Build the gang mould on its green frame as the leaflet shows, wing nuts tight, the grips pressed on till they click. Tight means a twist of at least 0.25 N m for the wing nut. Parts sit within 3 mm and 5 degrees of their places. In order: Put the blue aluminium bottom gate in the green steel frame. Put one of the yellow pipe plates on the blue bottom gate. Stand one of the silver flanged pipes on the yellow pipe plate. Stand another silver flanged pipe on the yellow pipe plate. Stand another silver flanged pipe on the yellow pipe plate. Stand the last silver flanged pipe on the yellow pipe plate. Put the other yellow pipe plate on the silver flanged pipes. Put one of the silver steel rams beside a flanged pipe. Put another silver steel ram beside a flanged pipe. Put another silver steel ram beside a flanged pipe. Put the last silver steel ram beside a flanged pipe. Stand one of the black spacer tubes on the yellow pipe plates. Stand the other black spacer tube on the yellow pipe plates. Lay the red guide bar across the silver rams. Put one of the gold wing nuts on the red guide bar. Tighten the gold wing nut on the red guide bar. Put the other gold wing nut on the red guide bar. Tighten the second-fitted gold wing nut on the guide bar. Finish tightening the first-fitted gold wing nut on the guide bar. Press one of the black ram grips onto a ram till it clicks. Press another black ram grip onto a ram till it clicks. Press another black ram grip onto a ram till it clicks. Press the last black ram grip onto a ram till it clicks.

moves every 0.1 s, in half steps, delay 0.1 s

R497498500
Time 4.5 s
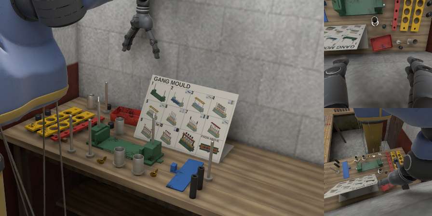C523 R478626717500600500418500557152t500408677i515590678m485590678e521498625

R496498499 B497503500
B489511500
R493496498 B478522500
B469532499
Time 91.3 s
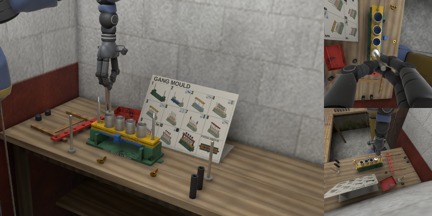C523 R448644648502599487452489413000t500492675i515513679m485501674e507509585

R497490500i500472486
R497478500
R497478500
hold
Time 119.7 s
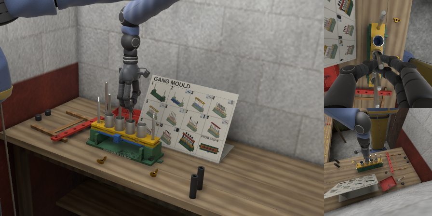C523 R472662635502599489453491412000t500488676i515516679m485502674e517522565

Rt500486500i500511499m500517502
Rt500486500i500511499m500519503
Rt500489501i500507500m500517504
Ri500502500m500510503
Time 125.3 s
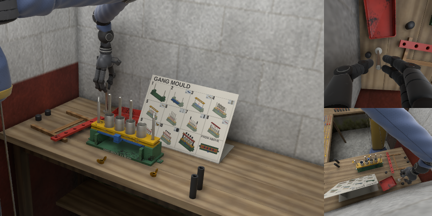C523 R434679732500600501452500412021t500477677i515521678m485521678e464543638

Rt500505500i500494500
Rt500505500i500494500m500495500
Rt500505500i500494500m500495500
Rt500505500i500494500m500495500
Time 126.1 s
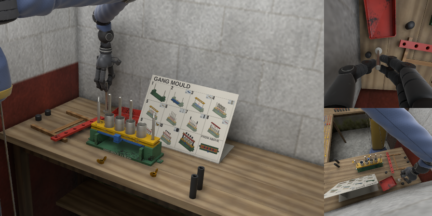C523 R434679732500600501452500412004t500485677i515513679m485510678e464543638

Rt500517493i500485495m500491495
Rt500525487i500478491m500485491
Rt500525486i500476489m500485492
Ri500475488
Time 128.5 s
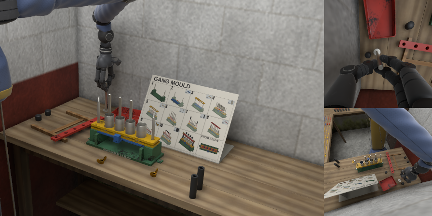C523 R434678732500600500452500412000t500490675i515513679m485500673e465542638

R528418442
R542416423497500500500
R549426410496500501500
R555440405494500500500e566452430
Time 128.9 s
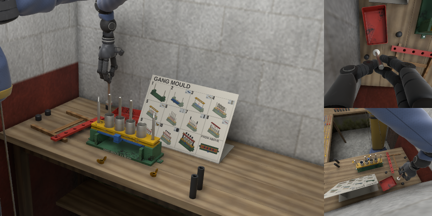C523 R440663722501600500452501412000t500490675i515513679m485500673e476530629

R559446403494500500500t500521489i500473487e563456427
R562450403494500500500e562460423
R563454402494500500500e560466419
R565460398494500500500e558472416
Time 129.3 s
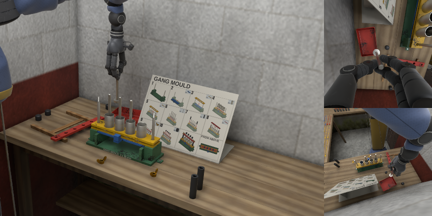C523 R452651702501600498452499412000t500490675i515513679m485500673e491520612

R565460398494500500500e555474413
R562464395493500501500e551476412
R559466395e546478410
R557470392494500500500e544482407
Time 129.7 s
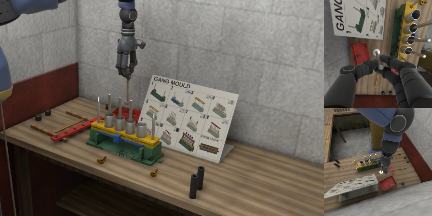C523 R466644681501600496452497412000t500490675i515513679m485500673e503513592

R552472388493500498500e542484403
R545476383e538490401
R540480380494500500500e535490396
R531486380494500500500e530496401
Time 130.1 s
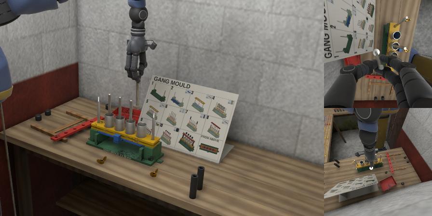C523 R478639657501600493452495412000t500490675i515513679m485500673e513509570

R523492383494500500500e527502404
R513500404e519506422
R505510428496500499500
R501512460
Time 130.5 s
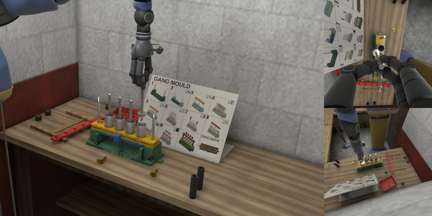C523 R484638634501600491452493413000t500490675i515513679m485500673e518508550

R497512483497500500500
hold
hold
Rt500520490i500472486
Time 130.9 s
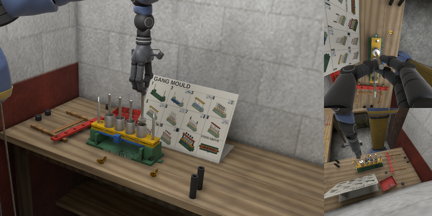C523 R484641628501599490452492413000t500490675i515513679m485500673e519510546

hold
R496498499499500499500
R497504500496500499500
R497512503494500500500
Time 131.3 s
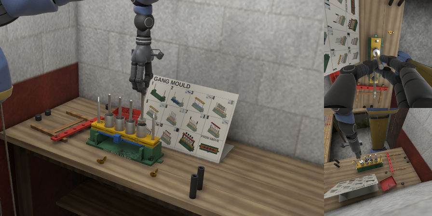C523 R484641628502599489452491413000t500490675i515513679m485500673e519510546

R497518503
R497520500499500499500
R497512497
hold
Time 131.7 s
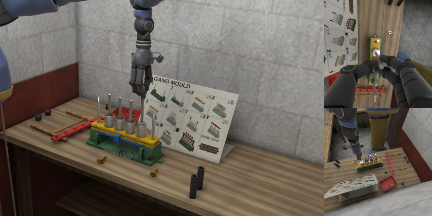C523 R484645629502599487452489413000t500490675i515513679m485500673e519512550

hold
hold
R496520501
R497546503
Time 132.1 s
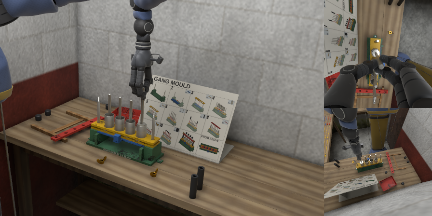C523 R484645628502599487452489413000t500490675i515513679m485500673e519512550

R499562501e503536520
R497558500
R497548500
R496534499
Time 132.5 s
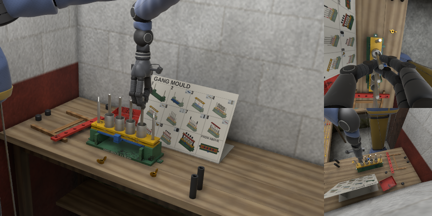C523 R484657629502599486452489413000t500490675i515513679m485500673e520518554

R496516499
hold
hold
R497500500t500510496i500485494m500496498
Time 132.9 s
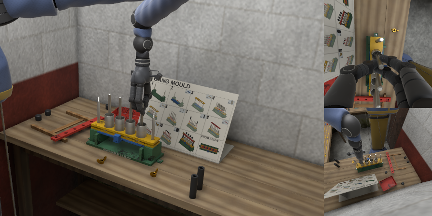C523 R484662629502599486452489413000t500490675i515513679m485500673e520522555

Rt500501500i500499500m500499500
Rt500498500i500501500m500501500
Rt500497500i500502500m500503500
Rt500497499i500503499m500504499
Rt500492500i500507499m500512502
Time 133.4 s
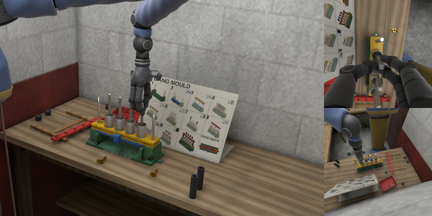C523 R484662629502599486452489413000t500488676i515515679m485501674e520522555

Rt500481500i500516498m500522503
Rt500484501i500513499m500522504
Rm500517503
Ri500503501
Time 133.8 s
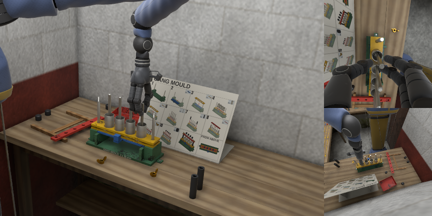C523 R484663629502599487452489413028t500472676i515527678m485520676e520522555

Rm500505501
hold
R497480500i500499500
R496454499
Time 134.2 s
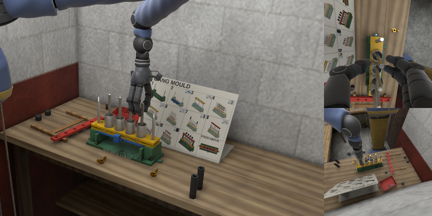C523 R484663629502599487452489413037t500469676i515530679m485529678e520522555

R503428489500498500500e500462469
R517414469501492501500e502454442
R536428445503486503500
R552464421503480503500
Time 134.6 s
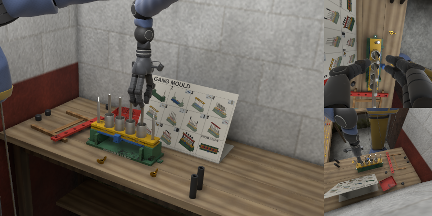C523 R486650626502599487454490412037t500469676i515530678m485529678e520514548

R562500409503476503500
R565522406503474503500e510526381
R562534409503474503500e506530383
R559538412504476501500e500536388
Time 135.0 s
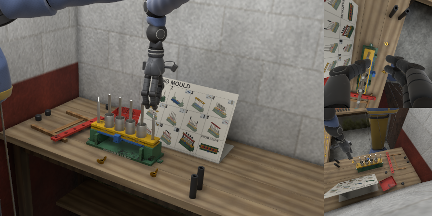C523 R498648609501600491470491405037t500469676i515530678m485529678e523516523

R559542412504476501500e497558383
R559546412504476501500e493570378
R559552412504476501500e487576381
R558552413506478500500e480570388
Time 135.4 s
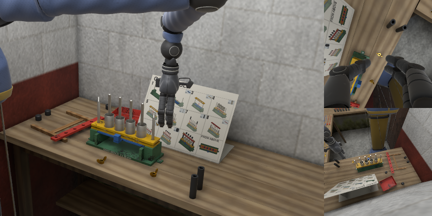C523 R511657591500600494487494401037t500469676i515530678m485529678e522526498

R558552416504478499500e477552399
R555554416504478499500e476538415
R556554420504478499500
R555556419504478501500
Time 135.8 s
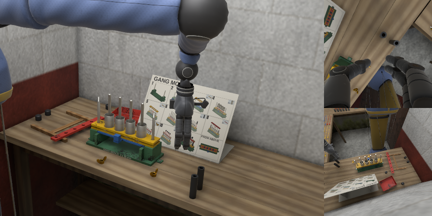C523 R524669573500600497504497400037t500469676i515530678m485529678e518537477

R548550428506480500500
R536540442504484499500
R520522466
R507508487500496497500
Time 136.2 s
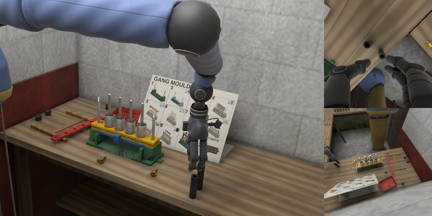C523 R535680558499600500518500402037t500469676i515530678m485529678e513542465

hold
hold
hold
hold
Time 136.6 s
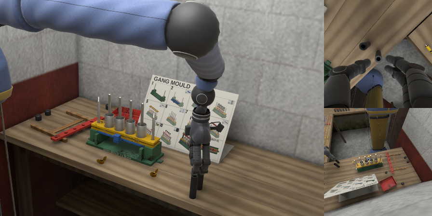C523 R536682556500600500520500402037t500469676i515530678m485529678e513543464

R497516500
R496536501
R496544501
R496540501
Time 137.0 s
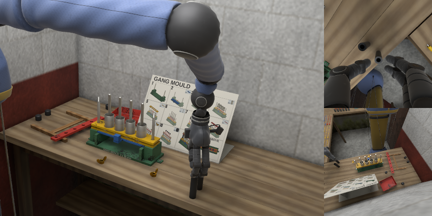C523 R536685556500600500520500402037t500469676i515530678m485529678e514543466

R496532501
R496524499
R497512497
hold
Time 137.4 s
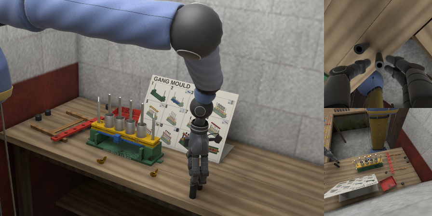C523 R536693557500600500520500402037t500469676i515530678m485529678e515545470

hold
hold
Re493522490
hold
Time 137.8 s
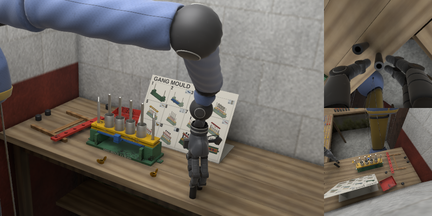C523 R536694557500600500520500402037t500469676i515530678m485529678e515545470

hold
Rt500504500i500495500m500496500
Rt500512500i500487500m500488500
Ri500487500m500488500
